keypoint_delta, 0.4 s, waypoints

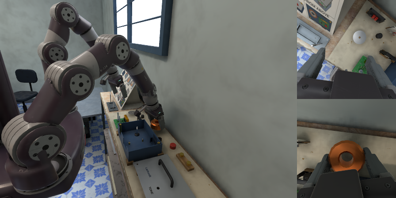R 69 429 702, 27 94 22, 64 0 -77, 76. L -167 330 881, 23 95 22, 72 -1 -69, 94. Base. Camera 1336, 2 38 93, 100 -5 0

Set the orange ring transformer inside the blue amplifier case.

R452437460458500485486501553 L499499499500501500500501500 B500500500
